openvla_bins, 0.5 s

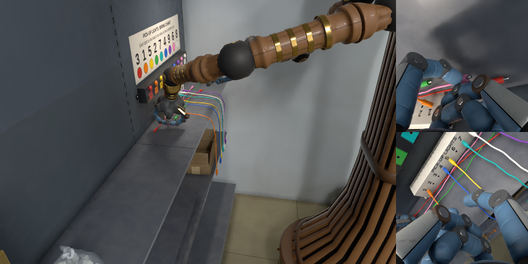R 65 -254 1497, -65 50 58, 67 74 11, 0, tips 0 26 138, 18 -1 177, 0 -23 90, -21 -1 180. L -139 -34 1392, -13 68 72, -5 73 -69, 0, tips 0 -28 137, 13 0 157, 0 22 90, -14 0 158. Base. Camera 1641, -5 -88 -48

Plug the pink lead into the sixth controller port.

128 128 128 128 128 128 0 128 128 128 128 128 128 128 128 128 128 128 128 128 126 127 128 128 128 0 128 128 128 128 128 128 128 128 128 128 128 128 128 128 128
